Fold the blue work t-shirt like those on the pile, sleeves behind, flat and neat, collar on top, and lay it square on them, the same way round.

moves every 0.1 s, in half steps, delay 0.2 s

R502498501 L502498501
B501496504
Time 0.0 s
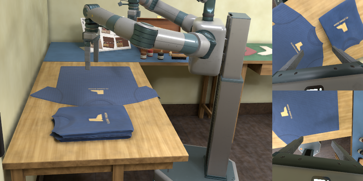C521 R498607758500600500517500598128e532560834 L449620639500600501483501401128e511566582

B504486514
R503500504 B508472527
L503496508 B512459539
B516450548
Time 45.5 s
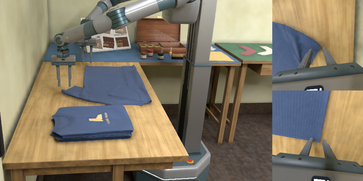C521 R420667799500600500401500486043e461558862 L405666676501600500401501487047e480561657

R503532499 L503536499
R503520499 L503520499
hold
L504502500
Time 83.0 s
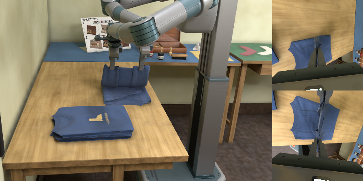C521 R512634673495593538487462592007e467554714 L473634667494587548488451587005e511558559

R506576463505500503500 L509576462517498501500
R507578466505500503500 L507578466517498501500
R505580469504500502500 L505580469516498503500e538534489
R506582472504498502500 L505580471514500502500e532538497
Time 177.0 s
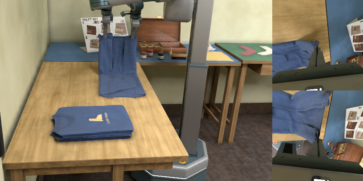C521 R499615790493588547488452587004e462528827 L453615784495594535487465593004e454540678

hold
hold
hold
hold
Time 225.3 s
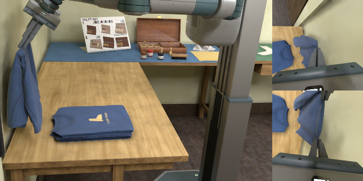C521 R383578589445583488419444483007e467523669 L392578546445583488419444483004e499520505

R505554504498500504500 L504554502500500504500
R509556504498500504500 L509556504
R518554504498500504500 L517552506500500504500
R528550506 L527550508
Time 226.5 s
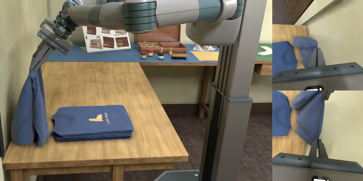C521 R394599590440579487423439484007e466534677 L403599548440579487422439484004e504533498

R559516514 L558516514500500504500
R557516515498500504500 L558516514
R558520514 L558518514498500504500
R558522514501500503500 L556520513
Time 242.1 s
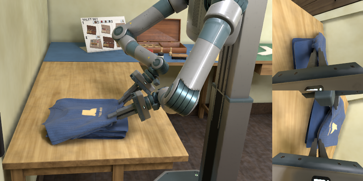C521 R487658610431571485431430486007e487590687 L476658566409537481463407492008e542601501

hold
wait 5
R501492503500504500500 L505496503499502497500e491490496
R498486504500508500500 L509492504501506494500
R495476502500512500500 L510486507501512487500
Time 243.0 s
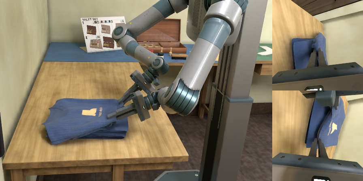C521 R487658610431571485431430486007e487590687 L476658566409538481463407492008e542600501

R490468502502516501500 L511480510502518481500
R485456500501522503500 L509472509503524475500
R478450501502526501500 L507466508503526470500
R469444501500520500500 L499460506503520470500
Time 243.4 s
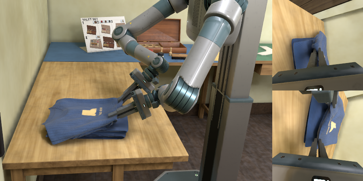C521 R486655610431571489430430489007e487590686 L477656566411543486458410494008e541597498

R462442500499512497500e477466498 L490454507504512473500
R453442500499504497500 L476450504502504477500
R449444501499500497500 L466450502501500478500
R444446498500496496500 L457450498500496480500e452444495
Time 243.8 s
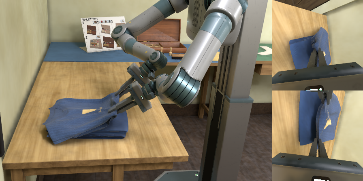C521 R481647610430571497429430497007e485588684 L477651567418557496443418498008e538586490

R444448498 L451450497500496480500e450442499
R444448496500496496500 L449448496501496483500e449438501
R445446499500496496500 L449446496501496483500e453440500
R445446499500496496500 L451446497500496485500
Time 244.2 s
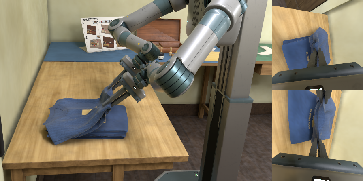C521 R472639609432573497427432496007e480580686 L470643567425566496434425497008e531577488

R448444498500498496500 L453444498500498485500
R449442496499500493500 L454444499500500487500
R450442499501500494500 L454442499501500487500
R450440499501500494500 L454442499501500489500
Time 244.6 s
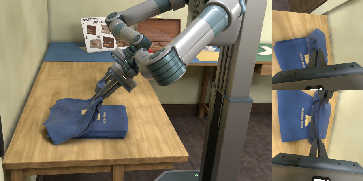C521 R463630608434575495425434495007e476572690 L462635566431572495428431495008e525568488

R452440500501500494500e481444513 L453442500501500489500
R453440498499500493500 L452442500501500489500
R453440498499500493500 L452440500501500489500
R452440500499500493500 L452440500501500489500
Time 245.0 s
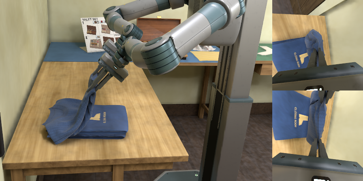C521 R455621608437578496423437495007e473564692 L454626565436577495423436495008e520560488

R452440500499500493500 L453440500501500489500
R450440499501500494500 L452440500501500489500
R450440499501500494500 L454442499501500489500e472446513
R451442497502500492500 L453442498500500491500
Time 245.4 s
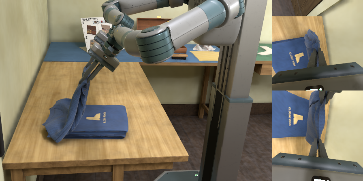C521 R447612607440580496420440495007e471555693 L446617565441581496420441494008e516552489

R451442497500500491500 L452444500500500491500
R450442499500500491500 L452444500502500492500
R448444498499500493500 L452444500502500490500
R448442498499500493500 L451444497501500489500
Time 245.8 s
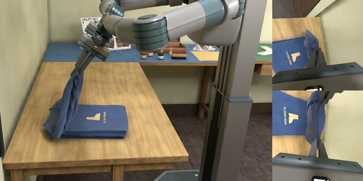C521 R438603607444583496417444494007e469548694 L438608564446584496416446494008e511543491

R448444498499500493500 L450444499500500491500
R448442498499500493500 L450444499500500491500
R450444499502500492500 L450444499500500491500
R450442499502500492500e494458484 L450442499500500491500
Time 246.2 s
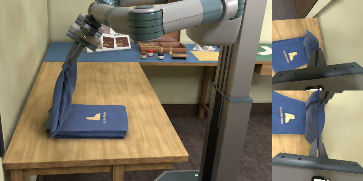C521 R430594606448585496415448494007e468542693 L429600564451587496413450494008e508537494

R450444499502500492500e495458482 L452444500500500491500
R447444500499500493500e495456482 L453444498502500492500
R448442498499500493500e496460476 L452444500502500492500
R448442498499500493500 L451444497501500494500
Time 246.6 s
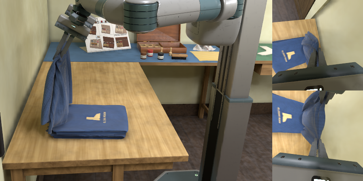C521 R421586606452588497412452494007e467535691 L421591563455589496411455494008e504531499

R451442497501500494500 L452444500501500494500
R454448499501500494500 L457450498501500494500
R461454499500500496500 L461454499500500496500
R469464501 L470462499500500496500
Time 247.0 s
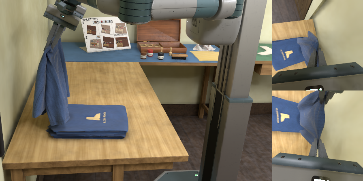C521 R412577605457590497410456494006e466528688 L412583562459591497409459493008e500526504

R478472501499500497500 L478472501
R487480500 L488480501
hold
hold
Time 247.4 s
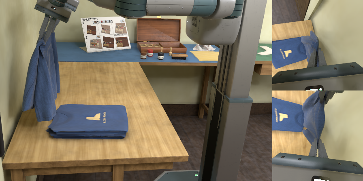C521 R406571605459591497409459494006e466524684 L406577562462592497408462493008e497522509

hold
hold
hold
hold
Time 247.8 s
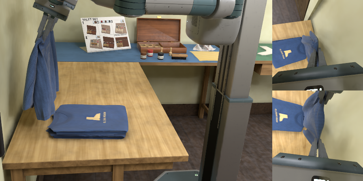C521 R405570604459591497409459494006e466524684 L406575562462592497408462493008e496522509

hold
hold
hold
hold
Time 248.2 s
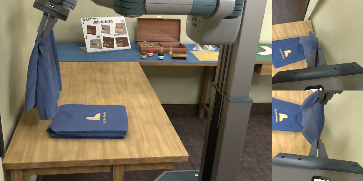C521 R405570604459591497409459494006e466524684 L405575562462592497408462493008e496522509

hold
B500498500
B500492500
B500484500
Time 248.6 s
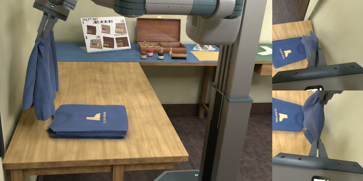C521 R405570604459591497409459494006e466524684 L406575562462592497408462493008e496522509

L503496508499500497500 B500474501
L501496512 B500465501
L501496512498500499500 B499458501
B499451501
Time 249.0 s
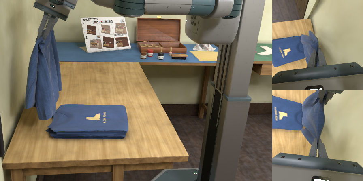C521 R404570609459591497409459494006e465524690 L405576567462593498408462493008e496522516

B500445501
B500440501
L502498501 B500437501
B500434502
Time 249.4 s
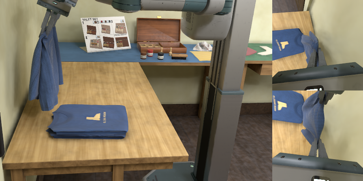C521 R402570631459591497409459494006e462524711 L402575589463593497408462493008e493522537

B500431502
B499430501
B499431501
B499433502
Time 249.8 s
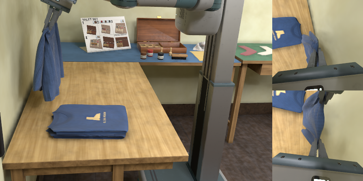C521 R398570658459591497409459493006e458524738 L399576616463593497408462493008e490522565

B500436502
R503498499 B500440501
B500445501
B500450501
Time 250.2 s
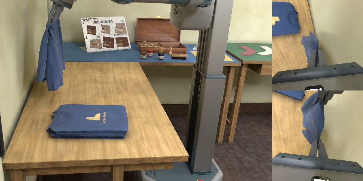C521 R394569687459591496409459493006e454524767 L395575645463593496408462492008e487522594

B500457501
B499465501
B499473501
B500481500
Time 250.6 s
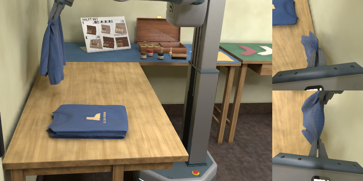C521 R391570709459591496409459492006e451524789 L392575667463593496408462492008e484522615

B500490500
hold
hold
hold
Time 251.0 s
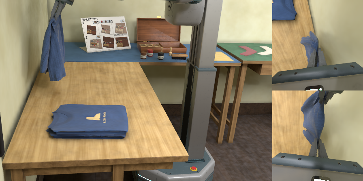C521 R390570718459591496409459492006e449524797 L391575675463593496408462492008e483522624

hold
hold
hold
hold
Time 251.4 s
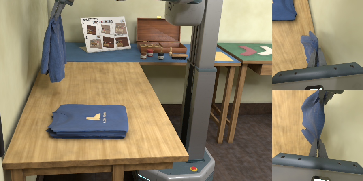C521 R390570716459591496409459492006e449524797 L391576674463593496408462492008e483522624

hold
hold
Re500508491 Le497506507
R504496502 L504496502
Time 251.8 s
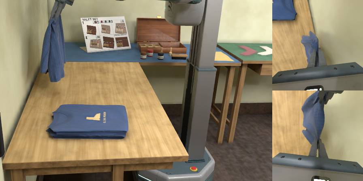C521 R390570717459591496409459492006e449524797 L391575675463593496408462492008e483522624

Re500514491 Le496516509
Re501514489 Le495520511
Re501518489 Le495524511
Re501520487 Le495524511
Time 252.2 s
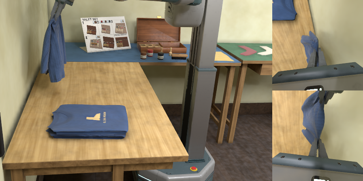C521 R390570717459591496409459492006e449525797 L391575674463593496408462492008e483522624

Re501520487 Le496522514
R504496502e501524487 L504496502e496526514
Re504522486 Le496526514
Re504524486 Le495528515
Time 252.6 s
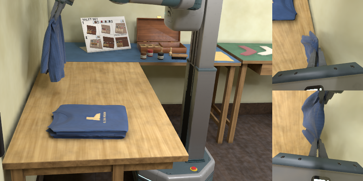C521 R390570717459591496409459492006e450527796 L391575674463593496408462492008e483526625

Re505526485 Le495530515
Re505526485 Le494530517
Re505526485 Le494528517
Re505522485 Le494526517
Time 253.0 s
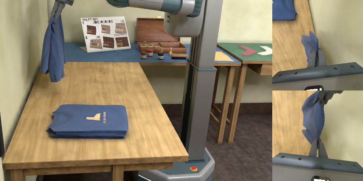C521 R390569717459591496409459492006e450531795 L391575674463593496408462492008e483530626

Re505522485 Le497524516
R504498502e506522483 L504498502e496526518
Re505520485 Le497524516
R504500502e505518485 L502498501e495520515
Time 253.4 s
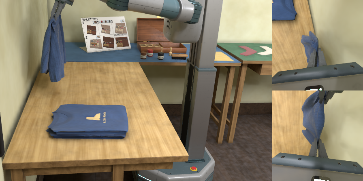C521 R390569717459591496409459492006e451534793 L391575674463593496408462492008e483534627

Re503514488 Le496516514
L504500502
Re502510492 Le496510509
hold
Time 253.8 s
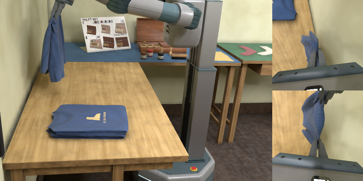C521 R390569717459591496409459492006e452537792 L391575674463593496408462492008e483537629

hold
hold
hold
hold
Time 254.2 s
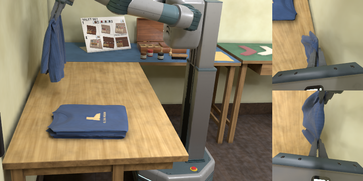C521 R390570717459591496409459492006e452538792 L391575674463593496408462492008e483538629

hold
R513498501500504500500 L508498502499504497500
R523498502499508497500 L514498502499508497500
R541498502500512496500 L522496501500512496500
R555496499499516493500 L530496501498516495500
R572496496498522490500e505482498 L538498500498522490500
R583496492498526490500e511458496 L545498499498526490500
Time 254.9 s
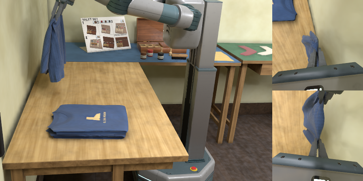C521 R392570717460592497408460495006e452538792 L392575674464593497407463495008e483538628

R590496491499530488500e517440497 L548498496499530488500
R594496488499530488500e519434491 L550498497499532488500
R595496485498532486500e524432487 L551498495497532488500
R594496482498532486500e523440480 L550498492497532488500
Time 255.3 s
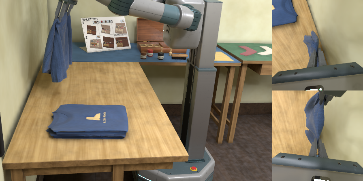C521 R404569716464593501407464508006e453532792 L398575674468595501406468508008e485538625

R593496481498532486500e524442478 L550496492497532488500
R593498479498532486500e521454474 L551496491498532486500
R592498477498534486500e517466468 L551496491498534486500
R591498474498534486500e518468466 L551498491498534486500
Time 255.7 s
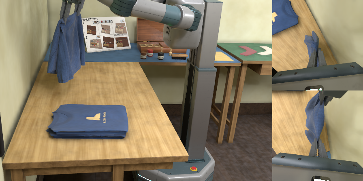C521 R419569713472596506408471525006e457522790 L406575673475597505407474525008e487539621

R589498471495534487500e520466467 L552498489497534488500
R588498468492534488500e518470471 L551498486494532489500
R588498464492532489500 L551498484493532490500
R586498458492532489500 L548496483491532491500e516486485
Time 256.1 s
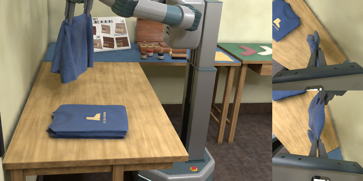C521 R433569708480598509412478542006e461515785 L414575671483598508411482543008e489539618

R583498455490530489500 L547498480491532491500e518478484
R580500451490530489500 L546498477491530491500e521476483
R577500448490530489500 L547500475491530491500e521476483
R576500445491530491500 L545498475491530491500e524476482
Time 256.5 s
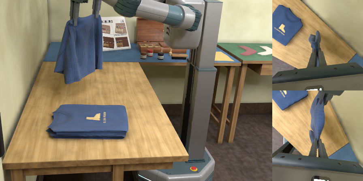C521 R447569701487599508420485558006e463511781 L421575668489599506420488558008e492537615

R575498442491530491500 L546500473493530492500e522478481
R574498442491530491500 L546498473493528492500e524478482
R572500441489530490500 L545500470493528492500e524476482
R570500440489528490500 L545500470491528491500e523480484
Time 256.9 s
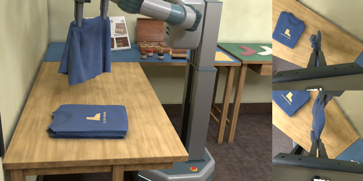C521 R459569692493600504430492571006e465510774 L428576663494600503430494571008e496533611

R570500440489528490500 L544500472491530491500e522478486
R569500437489528490500 L547500471492530489500e525476485
R569502437489530490500 L548500472491530491500e525480483
R569502437490530493500 L549500470490530493500e528478482
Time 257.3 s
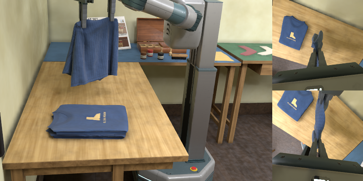C521 R470570682498600500442499582006e467510767 L435576658499600499442500582008e501529608

R569504437490528493500 L549504470489528495500e531478481
R567506436489528495500 L549504470489528495500e531482481
R565508436486528496500 L549506470489526495500
R563510436486528496500 L549508470489526495500
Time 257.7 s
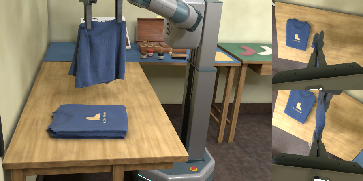C521 R481570672502600494456506590006e471509760 L443577653502600493457507590008e506525605

R563512436486526496500 L550510468486526496500e530494479
R561512436486526496500 L550512468486526496500e534486478
R555512439488524497500 L547512471488524497500e533486480
R547510447490522498500 L542510476491522496500
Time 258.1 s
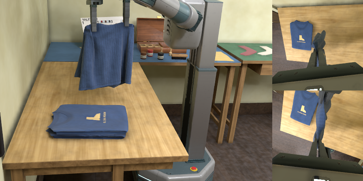C521 R491572661503599487471513595006e474508753 L450579648503599487471513595008e511524601

R537508458493516497500 L533508480493518497500
R528506469493512497500 L526504488495514497500
R519504482495508497500 L517502492
hold
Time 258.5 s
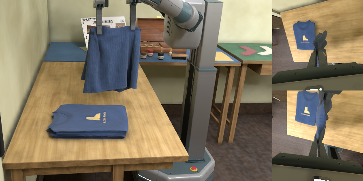C521 R499574651503598482483518597006e478508747 L457581643503598481483519597008e516522598

L504498502
hold
hold
hold
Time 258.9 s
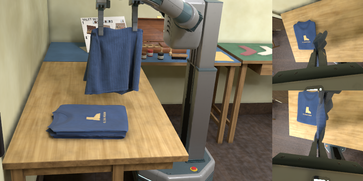C521 R501575649503598480487521597006e479508746 L459581642503598480486520597008e518523597

hold
hold
hold
hold
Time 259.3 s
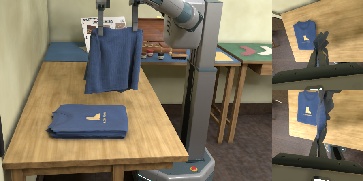C521 R501575649503598480487521597006e479508746 L459581642503598480486520597008e518523597

hold
hold
hold
hold
